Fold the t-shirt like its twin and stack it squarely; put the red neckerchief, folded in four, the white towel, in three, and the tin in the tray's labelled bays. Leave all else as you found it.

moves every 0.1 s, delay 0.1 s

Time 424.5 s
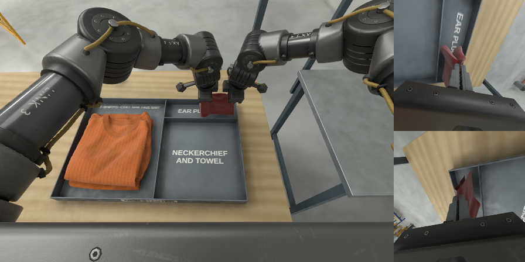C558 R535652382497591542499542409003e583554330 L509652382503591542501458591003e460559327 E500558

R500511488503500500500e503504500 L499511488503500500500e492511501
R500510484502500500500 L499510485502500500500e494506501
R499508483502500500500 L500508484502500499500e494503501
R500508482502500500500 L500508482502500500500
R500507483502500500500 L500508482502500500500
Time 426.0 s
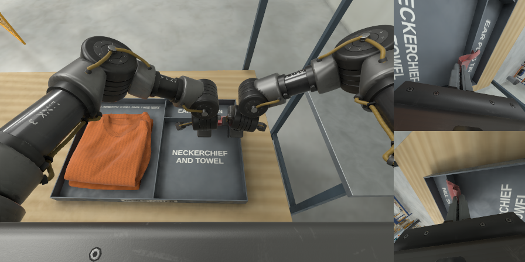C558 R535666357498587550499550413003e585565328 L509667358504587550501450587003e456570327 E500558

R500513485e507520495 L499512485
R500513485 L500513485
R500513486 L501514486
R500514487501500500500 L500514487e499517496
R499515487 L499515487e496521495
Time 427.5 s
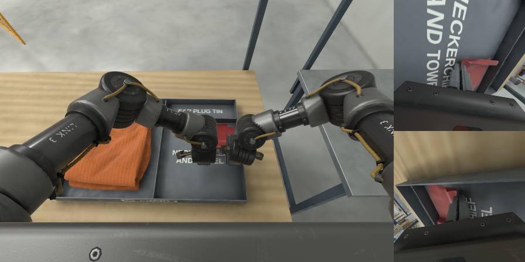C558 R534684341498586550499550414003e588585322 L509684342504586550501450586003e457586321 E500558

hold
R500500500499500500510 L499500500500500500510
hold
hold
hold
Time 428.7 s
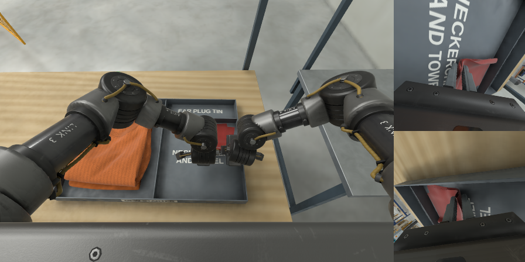C558 R534684339498587550499550413013e588586322 L509684340504586550501450586013e457587321 E500558

R499499491 L500500490
R500499490 L500500490
R500500490 L500500490
R500500490 L499500490
R499500490 L500499490
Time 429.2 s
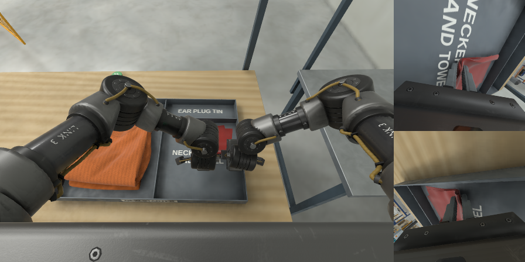C558 R534684334498587550499550413013e588588321 L509684335504586550501450586013e458588320 E500558

R499499490 L500499490
R500499490 L500499490
R500499491 L499499491
R500499493 L500499493
R500500495e497500501 L500500495
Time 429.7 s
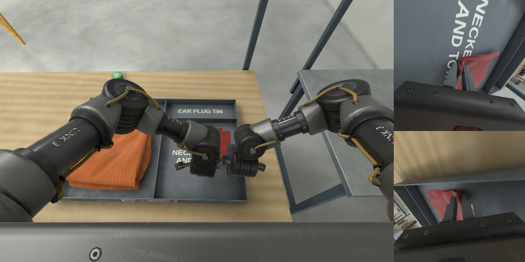C558 R534683330498587550499550413013e587590320 L509683330504586550501450586013e458590320 E500558

R500499496 L500499496499500500500
R500495497498500500500 L499495497497500500500
R500490498495500500500 L498490498495500500500
R502484499492500500500 L496484498493500501500e494484509
R504479499491500500503 L494479498491500501503e490480511
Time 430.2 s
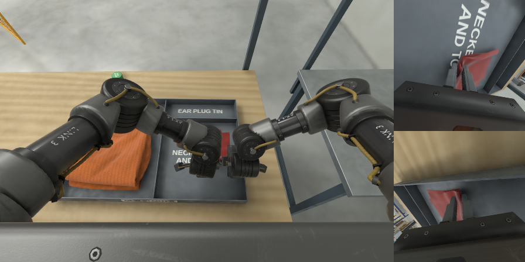C558 R535679328497590544499544410013e588587322 L508679328504590544501456590013e457587321 E500558

R509475499490500500500 L487475500490500501500e481477513
R512473500490500500505 L479473501490500500505e476471514
R515472502491501500500 L472472502491500500500e470468514
R517473502492501499507 L468473502492500501500e468468512
R519473502492500499500 L465473502492500501500e464467510
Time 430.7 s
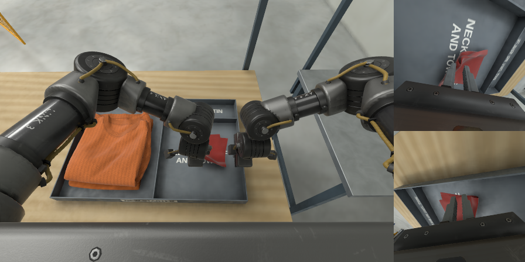C558 R540667328497595530498530405013e596573324 L498667328503595531501469595018e444572328 E500558

R519473503492500499507 L465473502492500501505
R518473503492500500500 L466473502492500501500e464470504
R518473503492500500500 L466473503492499501500e466462503
R519473502492500499500 L466473503492499501500e466464500
R519473503492500499505e516470495 L466472502492500501505e462470497
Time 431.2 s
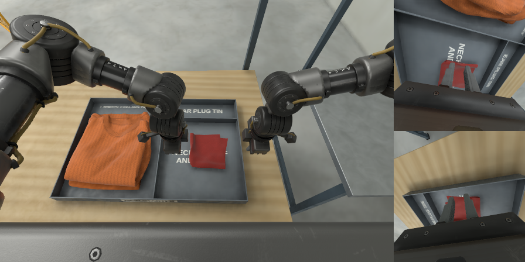C558 R550653330498599517499517401022e607559322 L480653330502598517501483598023e425555330 E500558

R518473503492500499500 L466473502491500501500
R517473503492500499500 L466473502492500501500
R516476502493500500500e510474493 L470476502493500501500
R514480502495500500503e508472494 L476480502494500501500
R511484501496500500500e506478495 L481485502495500501500
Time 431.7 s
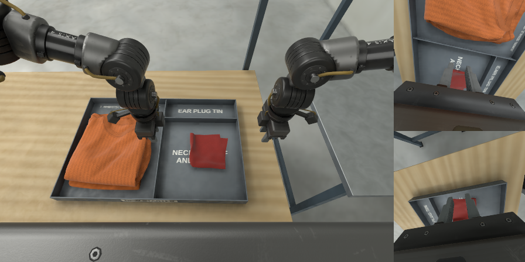C558 R560638331499600503499503400030e614544318 L463638331500600503502497600028e408543326 E500558

R507489501496500500500 L486489501497500500503
R504494500 L493494501498500500500
hold
R501500500 L500500500
hold
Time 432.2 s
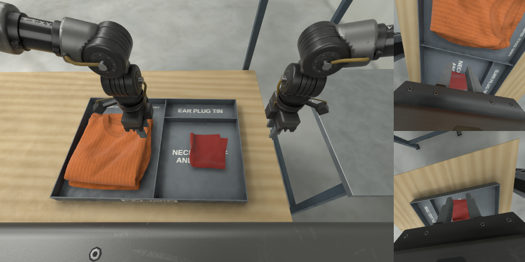C558 R562635331499600499499499400030e615541317 L459635331500600500502500600031e405541324 E500558

hold
hold
hold
R497503501 L504503502500500499497
R495506503500501501495 L510506504500500498495
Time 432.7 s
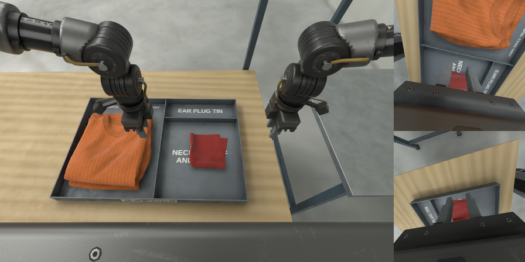C558 R561636332499600499499499400030e615541318 L460635332500600500502500600028e405541325 E500558

R492509505500501503500 L517509507500500497500
R490512506501500505491 L522512510500500496496
R488515507501499505500 L527514513500499495500
R486517508500500506496 L531517514500500494496e518514506
R484517509500500507500 L532518515501500493500
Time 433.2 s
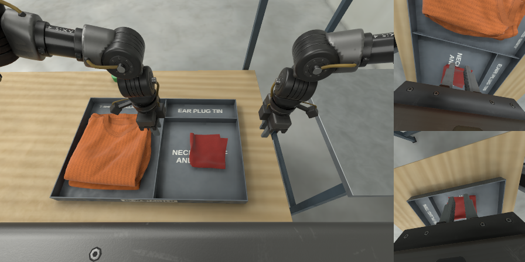C558 R555643335490600499499499400017e614548319 L473643338509600499502501600018e412548327 E500558

R484518509501500507496 L532518515501500493496
R484518509501500506500 L533518515500500493500
R484518509500500506497 L533517515500500493496
R484518509500500507500 L533517514501500493500
R485518509501501507500 L532518514501499493500
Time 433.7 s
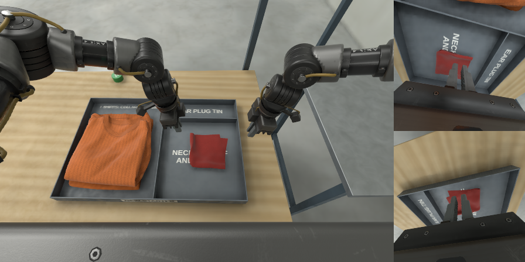C558 R547653340479598500499499400010e612557319 L491653346521598500501500600010e422558329 E500558

R485517509501501506500 L532518515501499493500
R484517509501500506490 L533518515500500493490
R484518509501500507500 L533518515500500494500
R485518508500500507500 L532518514501500494500e524516498
R486520508500500507500e495517499 L530520513501500492500e520518497
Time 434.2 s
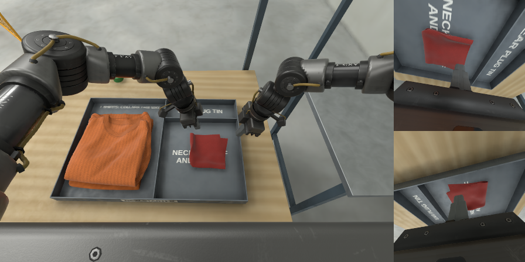C558 R538662345468595500498500400000e609566319 L507662353532595500501500600000e434568329 E500558

R487523509501500509500e496519498 L529523512500500491500
R487526509501500510500 L526526511500500490500
R488527509501500510500 L525527509501500489500
R490526508500500510500 L522526508501499490500
R492522507500500509500 L518522507500499492500
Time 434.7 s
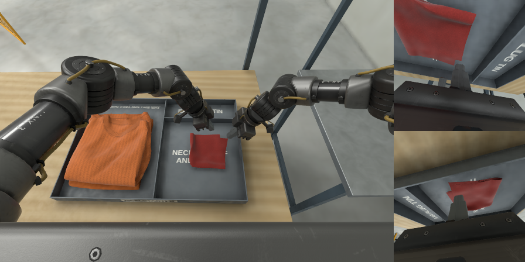C558 R532676349452588500499500400000e607578318 L520676358548588500501500600000e444582325 E500558

R494516505501500506500 L514516505500500493500
R496511503501500504500 L510511503501500495500
R497505501 L505505501
R499502500500501501500
hold
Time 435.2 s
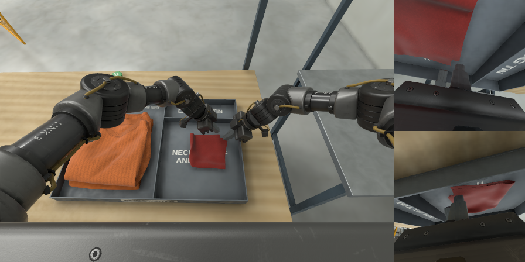C558 R531680351448585501498500400000e606584316 L524680360553585500501499600000e448588323 E500558

hold
hold
R500499500 L500500500
Re501500501 Le498501502
Re503502501 Le496502503
R500499500e505504501 Le493504505
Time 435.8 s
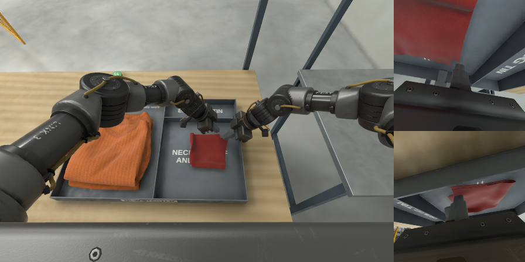C558 R531678351448585501498500400000e606582317 L524678360553585500501499600000e447586323 E500558

Re506505501 Le492505505
Re506507501 Le492506506
Re506507501 Le492507505
Re506507501 Le492507505
Re505507501 Le493507505
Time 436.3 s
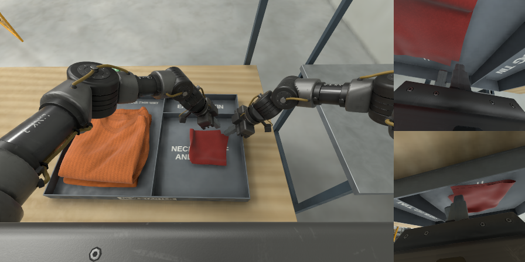C558 R531668351448585502498500400000e610576317 L524668360553585500501499600000e443579326 E500558

R500500500e505507501 Le494506504
Re504506501 L500500500e495505503
Le497504502
L500500500
hold
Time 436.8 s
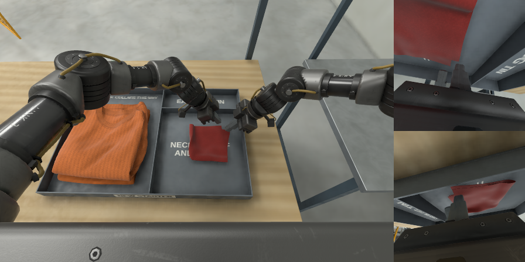C558 R531662351448585501498500400000e611573317 L524662360553585500501499600000e441576327 E500558

hold
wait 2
R499502500 L500501500
R499503500 L501502500
R499504500500499500500 L501504499
R499505500 L501505499499500500500
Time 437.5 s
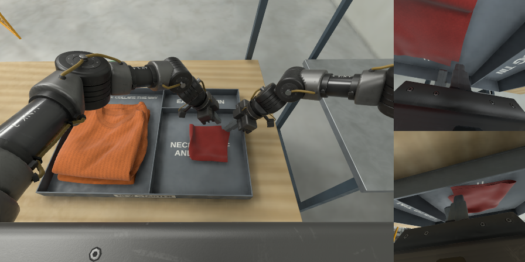C558 R531663351447585501498500400000e611573317 L524663360553585500501499600000e441577327 E500558

R498507500 L501507500
R498508500 L502507501
R499507501500500501500 L502507500
R499505501 L501506499
R499504500 L501505499
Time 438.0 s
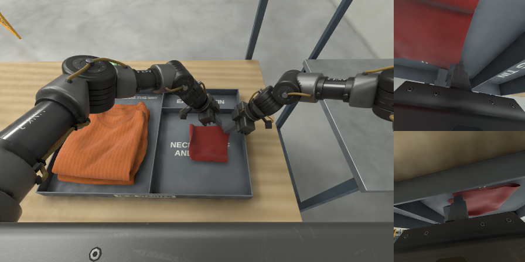C558 R530667351447585501499500400000e609576317 L525666360553585499501500600000e444579326 E500558

R499503500 L501503499500501499500
hold
L499501500500500500500
hold
L500500501
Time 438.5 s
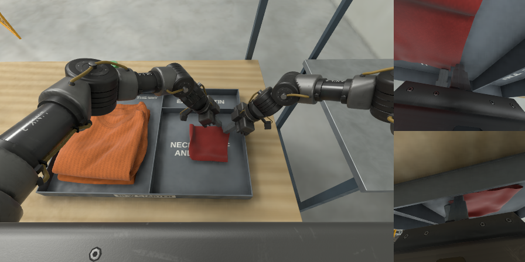C558 R530668351447585501499500400000e609576318 L525668360553585499501500600000e444580326 E500558

hold
hold
hold
hold
L500501500
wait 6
L500501500
hold
hold
hold
R500502500
R500501501500499500500 L501501501
R501501502 L502501502
R502501504 L504501503
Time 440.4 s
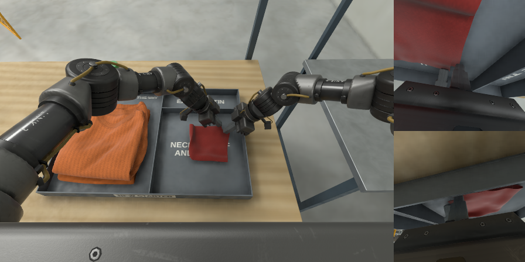C558 R530668352447585500500500400000e609576318 L526668360553585499501500600000e445580326 E500558

R503501506500499500500 L505501504
R503501507500498500500 L505501505
R503501507 L506501506
R504501507500498499500 L506501506
R504501507 L506501506
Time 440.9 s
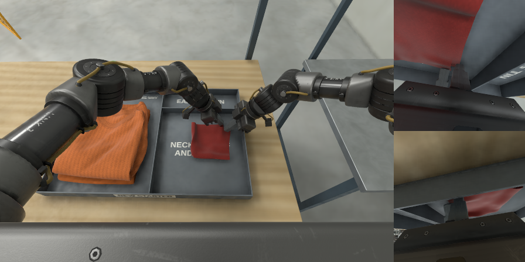C558 R532668355447585499502500400000e608576319 L528668363553585499501500600000e450580325 E500558

R504501508500498500500 L506501505
R503501508 L506501506
R503501508500499500500 L506501506
R504501507500498499500 L507501506
R504501507 L506501506
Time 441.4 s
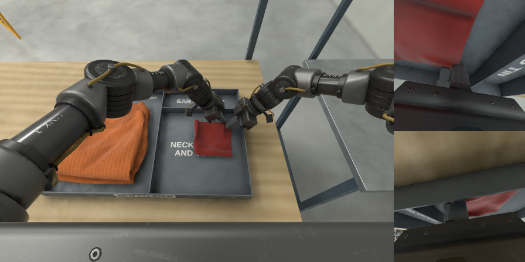C558 R533668358446584497505500400000e606575320 L531668365553585499501500600000e456580324 E500558

R503501507500499500500 L506501505
R503501507500498500500 L506501505
R503501507 L507501505
R504501508500499500500 L506501506
R504501508500498500500 L506501506
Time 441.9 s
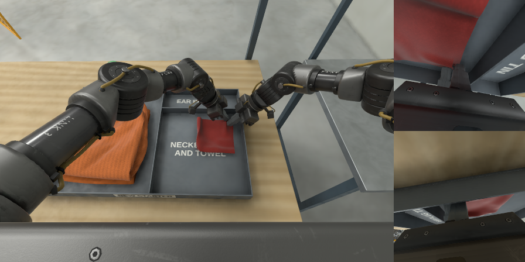C558 R535668361447585496508500400000e603574321 L534668368553585499501501600000e463581322 E500558

R504501507 L506501506
R503501506 L506501505
R502501506500499500500 L505501504
R502501505 L504501503
R501501504500499499500 L504501503
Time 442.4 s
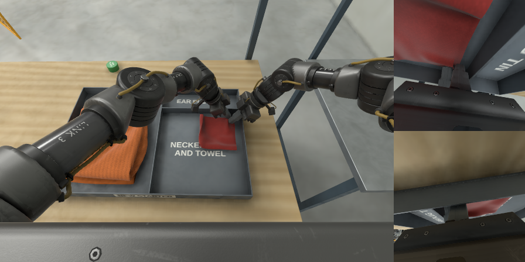C558 R537668364447584494511500401000e601574322 L536668371553585499501501600000e472582319 E500558

R501501503
hold
L500501501
hold
hold
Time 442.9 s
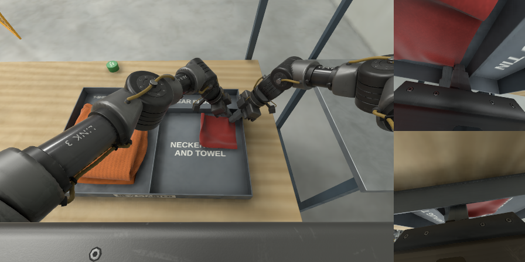C558 R537668365447585494511500401000e600574322 L537668371553585499501500600000e474582317 E500558

hold
R501495501 L499496500
R502488500 L496489499
R503481499 L491482497500500501500
R504478495500500499510 L486478493500500502510
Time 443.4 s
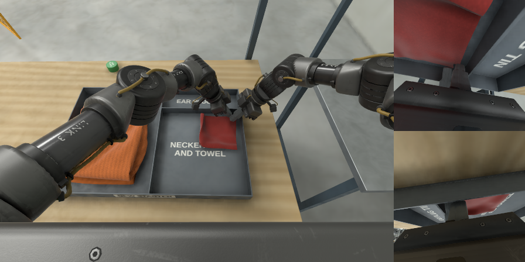C558 R538662364448585494511500401000e603571322 L534663370552585499501500600000e466578321 E500558

R507478491501500496508 L476477489500500504508
R509480487501501494510 L467478484500500506511
R510482485500502493500 L463481482500500507500
R511483485500502492510 L462482482500500507505
R511482485500501492500 L461483481499500508500e461479505
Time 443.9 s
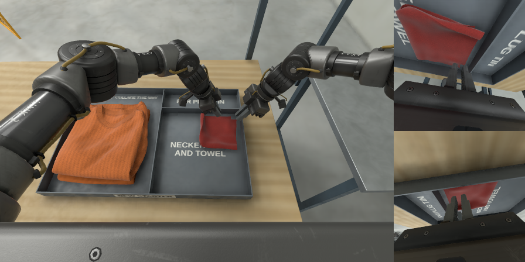C558 R543652358458591496508500400016e611562320 L517652362543590500500499600016e441569329 E500558

R511483484500501492505 L460484481499501508505e466478504
R511483484500501493500 L460484481499501508500
R511483484500502493504 L460483481499500508505
R511483484500502492500 L460483481499500508500
R511484484500501492505e504481499 L461484481499500508505
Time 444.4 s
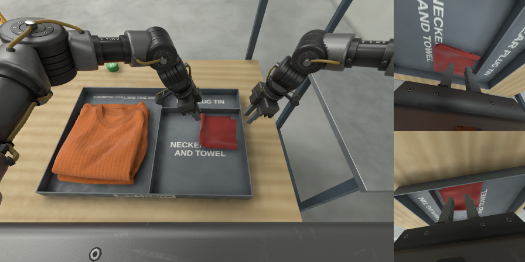C558 R549643349470596498505500400030e615553318 L497643352530595500501500600030e424559329 E500558

R510483485500501493500e503480498 L461484481500500508500
R510483484500502493505 L461484481500500508505
R511483484500502492500 L460483481499500508500e476479495
R511482484500501492505 L460483481499500508504e477478494
R511483484500501492500 L460483480499500508500e478479493
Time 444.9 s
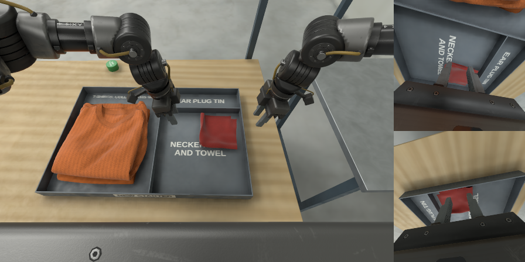C558 R554635342482598499503500400040e617543317 L479635344518598501501499600040e410549327 E500558

R511483484500501492505 L461484480499500508505e478478492
R511483485500502493500 L461483482499500508500e481469491
R511483485500502493503 L461484482499500508504e482468490
R510484486500501493500 L466484484499500507500e486467490
R508488488500501494500 L471488485499500506500e490475491
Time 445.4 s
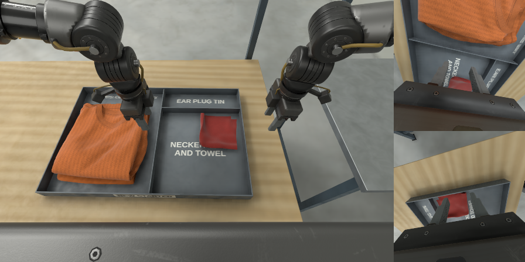C558 R560625334496600501500501400048e617535316 L457625333504600501501499600049e400535322 E500558

R506491491500501496500e496485499 L477490489499500505500
R504493494500501497500e496490500 L484493493499500504500
R502496497e498495500 L492496496
R501499499499500499503
L500500500
